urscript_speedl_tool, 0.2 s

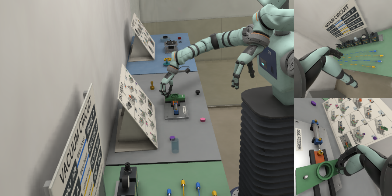R 50 859 1840, 0 100 0, -82 0 -58, 17, tips 8 23 104, 20 51 105, 5 54 105. L 276 481 1094, 0 100 0, 73 0 69, 81, tips 13 10 103, 18 -89 104, 3 -90 105. Base. Camera 922, -3 43 90, 100 7 0

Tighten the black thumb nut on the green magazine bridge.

speedl(in_tool([0.002, 0.001, -0.001, 0.00, 0.00, 0.72]), a=5) # right
rq_move(252) # right
set_thumb([0.003, 0.026, -0.015]) # right
set_index([0.000, -0.010, -0.010]) # right
set_middle([-0.002, -0.014, -0.009]) # right
speedl(in_tool([-0.001, -0.001, 0.001, 0.00, 0.00, 0.00]), a=5) # left
rq_move(0) # left
set_thumb([0.000, 0.000, 0.000]) # left
set_index([0.000, 0.000, 0.000]) # left
set_middle([0.000, 0.000, 0.000]) # left
set_base([0.000, 0.000, 0.00])
